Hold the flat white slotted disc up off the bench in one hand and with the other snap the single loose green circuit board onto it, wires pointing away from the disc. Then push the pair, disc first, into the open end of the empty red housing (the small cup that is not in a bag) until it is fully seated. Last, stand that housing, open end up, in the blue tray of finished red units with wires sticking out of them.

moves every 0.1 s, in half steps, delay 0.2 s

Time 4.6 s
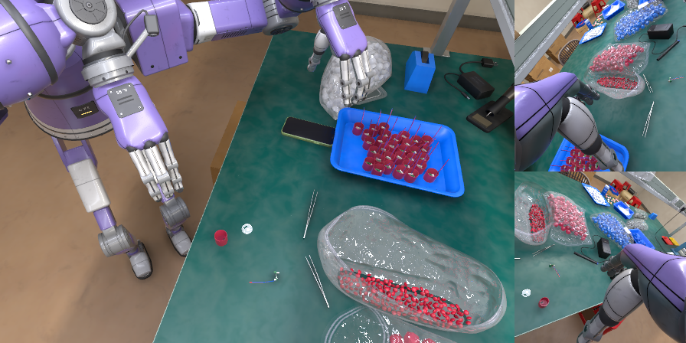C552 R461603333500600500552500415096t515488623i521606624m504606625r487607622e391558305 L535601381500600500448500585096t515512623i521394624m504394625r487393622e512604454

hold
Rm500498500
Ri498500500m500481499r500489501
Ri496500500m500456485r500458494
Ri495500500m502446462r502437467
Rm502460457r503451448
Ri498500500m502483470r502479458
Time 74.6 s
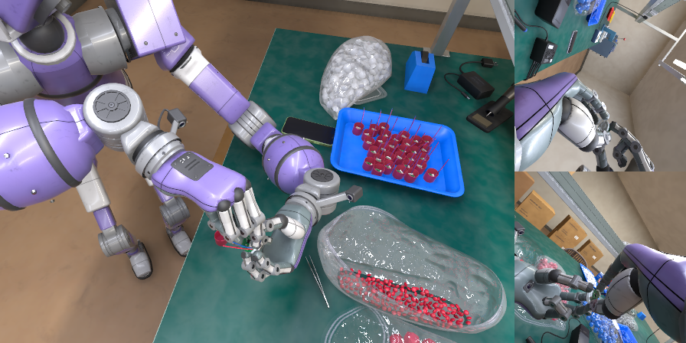C552 R496601299536582456577447465006t515533624i515563625m506545563r490543556e391578297 L500605299441426468516451586016t514471624i524441625m505439625r490457556e497649400

hold
R500502500
hold
R499498502
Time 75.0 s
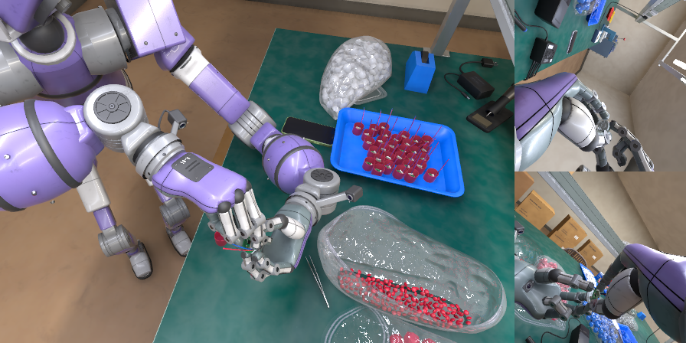C552 R496601299536582456577447465006t515533624i515563625m506545563r490543556e391578297 L500605299441426468516451586016t515471624i524441625m505439625r490457556e497649400

hold
R502498499
hold
hold
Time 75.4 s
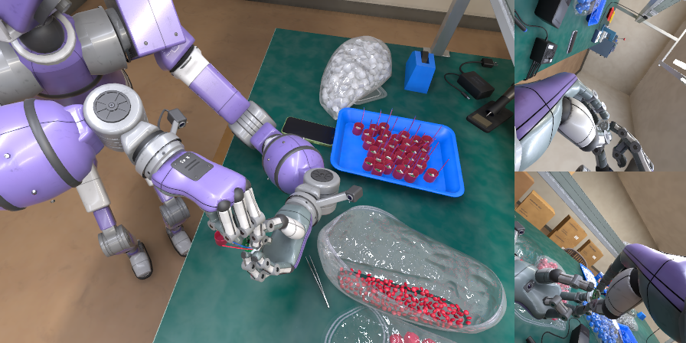C552 R496601299536582456577447465006t515533624i515563625m506545563r490543556e391578297 L500605299441426468516451586016t515471624i524441625m505439625r490457556e497649400

R500502500
hold
R500502500
hold
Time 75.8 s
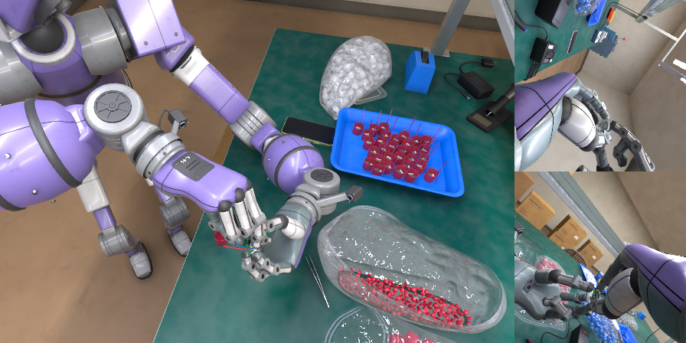C552 R496601299536582456577447465006t515533624i515563625m506545563r490543556e391578297 L500605299441426468516451586016t515471624i524441625m505439625r490457556e497649400

R502502501
hold
hold
Lt499485496i499505498
hold
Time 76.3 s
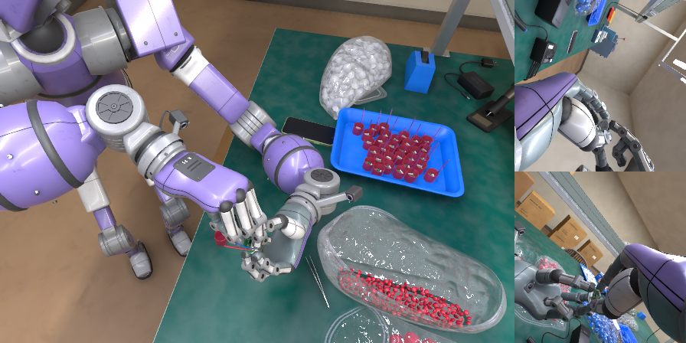C552 R497601299536582456577447465006t515533624i515563625m506545563r490543556e391579297 L500605299441426468516451586016t515471624i524441625m505439625r490457556e497649400

hold
hold
R500502500
hold
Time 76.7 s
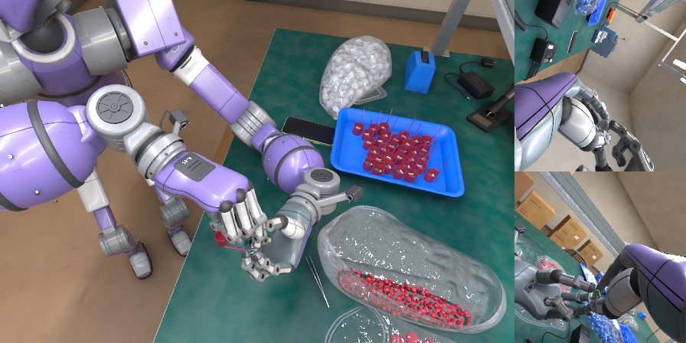C552 R497601299536582456577447465006t515533624i515563625m506545563r490543556e391579297 L500605299441426468516451586016t514472624i524441625m505439625r490457556e497649400

Rt501508498i501493498
Rt500503499i500498499
Rt500499500i500501500
Rt500498500i500501500 Lt502484496i499504499
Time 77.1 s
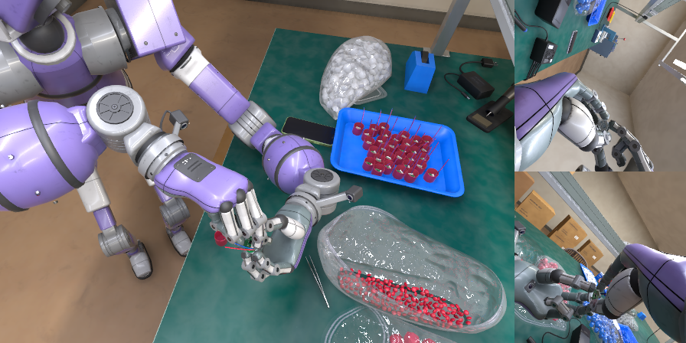C552 R497602299536582456577447465006t515533624i515563625m506545563r490543556e391579297 L500605299441426468516451586016t514472624i524441625m505439625r490457556e497649400

Rt500498500i500502500
Rt500498500i500502500
Rt500497500i500503500
Rt500496500i500502500m500499504r500499504
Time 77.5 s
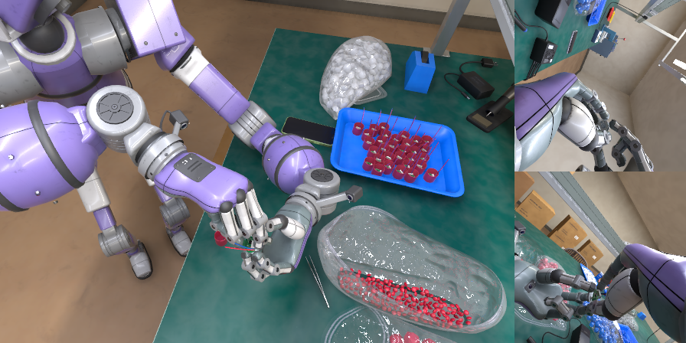C552 R497602299536582456577447465010t515530624i515566625m506545563r490543556e391579297 L500605299441426468516451586016t515471624i524441625m505439625r490457556e497649400

Rt500496500m500500506r500498506
Rm500500506r500498507
R501498502499500498500m500500504r500499505
R494488508497502490500m500500502r500500504
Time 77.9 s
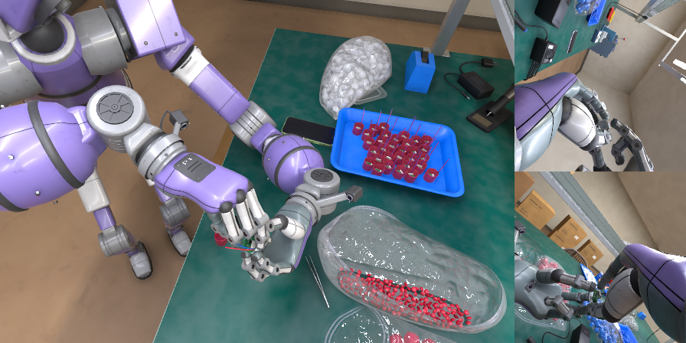C552 R497602299536582456577447465015t515526624i515568625m506544568r490541561e391579297 L500605299441426468516451586016t515471624i524441625m505439625r490457556e497649400

R487478514497504482500m500500502e491498496
R483478515499508473500m500500502e490506494
R485486514499510467500m500500502e494520491
R489498513499510465500m500500502e498536492
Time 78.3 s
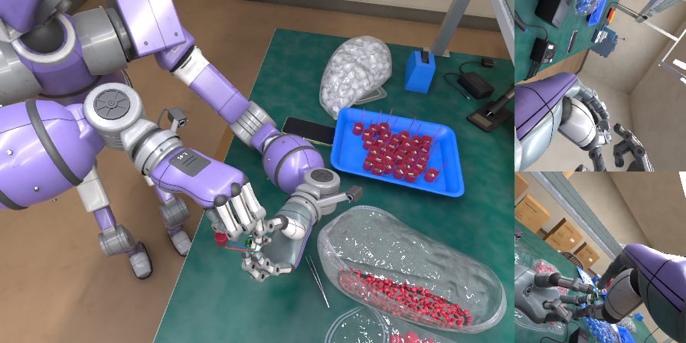C552 R495598301542578454572440464015t515526624i515568625m506544571r490541566e390579296 L500605299441426468516451586016t515471624i524441625m505439625r490457556e497649400

R491504513496510464500m500500502e505542495
R492510510496510464500e507544496 Lt500485495i499506498
R492506510499510465500e511538501
R492506510499510465500
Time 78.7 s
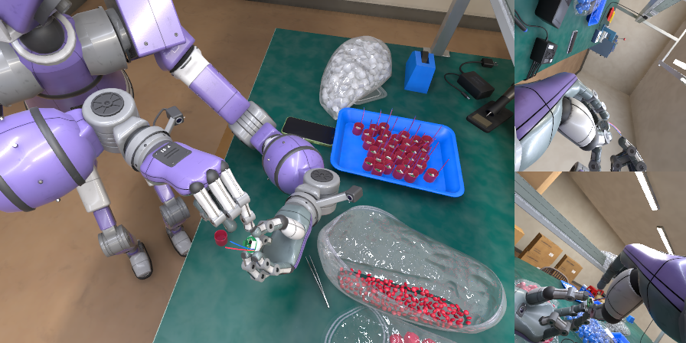C552 R493598303558563449549422460015t515526624i515568625m507544574r490541566e390587295 L500605299441426468516451586016t515471624i524441625m505439625r490457556e497649400

R492510510497510466500
R494514510497510466500
R496510507497510466500
R496512507498510463500e522540511
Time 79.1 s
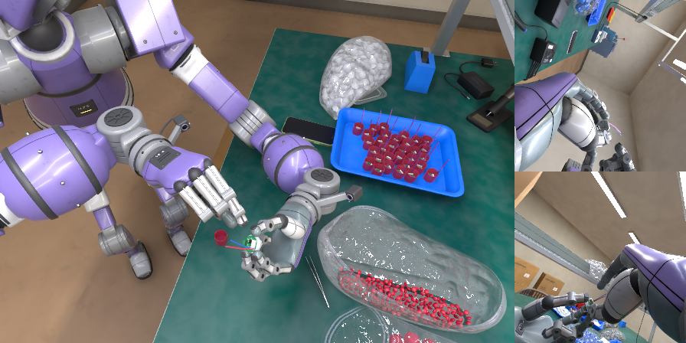C552 R492598305567549444529413459015t515526624i515568625m507544574r490541566e393596296 L500605299441426468516451586016t515471624i524441625m505439625r490457556e497648400

R497514503496510464500e522534513
R499516502496508464500e523542517
R501516502496508464500e520554520
R499518504497508466500e519568526
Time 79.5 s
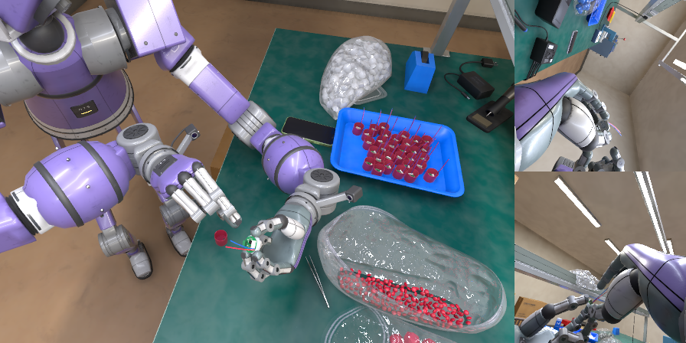C552 R492600306573529439503408460015t515526624i515568625m507544574r490541566e398604298 L500605299441426468516451586016t515471624i524441625m505439625r490457556e497649400

R499516502497510466500e518572530
R501516502496510464500e518572535
R504514499495510464500e518566537
R505512497495510464500e519560540
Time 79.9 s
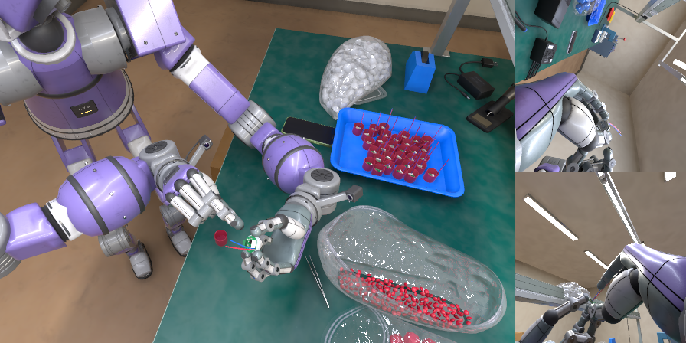C552 R491603306574509433478410463015t515526624i515568625m507544574r490541566e401618304 L500605299441426468516451586016t515471624i524441625m505439625r490457556e497649400

R506514492496508464500t501502500i500499500e520554542
R510510491496508464500e523546548
R511512489497508466500t501507499i501494499m500500498r500500498e526540551
R509510494497506474500t500499500i500501500m500500501r500499500e523526539
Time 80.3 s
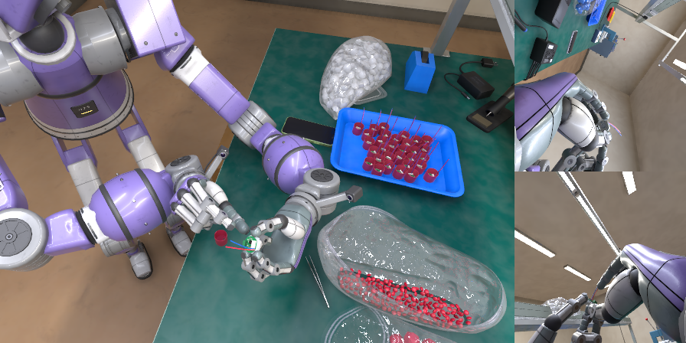C552 R492604305569488429453417468014t515527624i515568625m507544574r490541566e406629313 L500605299441426468516451586016t515471624i524441625m505439625r490457556e497649400

R505506495498504484500t500503500i500497500m499500500
R503502497499502490500t499497501i499501501m500500501
R501500498t500502500i500498500
Rt500498500i500501500m500500501
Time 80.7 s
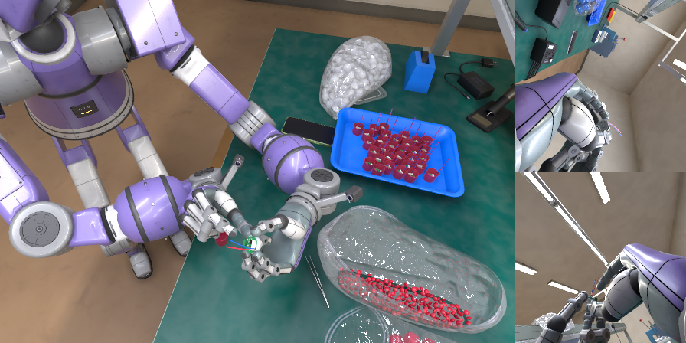C552 R494605304563476427439426472010t515529624i516566625m506544574r490540565e410632319 L500605299441426468516451586016t515471624i524441625m505439625r490457556e497649400

R499500498500502500500
hold
hold
R505498497500498500500
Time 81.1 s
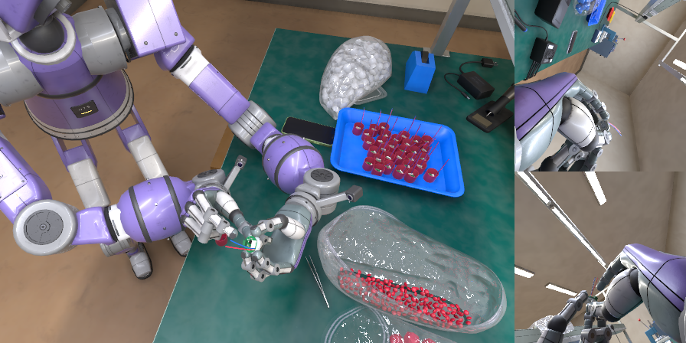C552 R494606303562475426438427473012t515528624i516566625m506543574r490540566e410633319 L500605299441426468516451586016t515471624i524441625m505439625r490457556e497649400

R510496491
R514496484499498498500
R514496482
R512496484
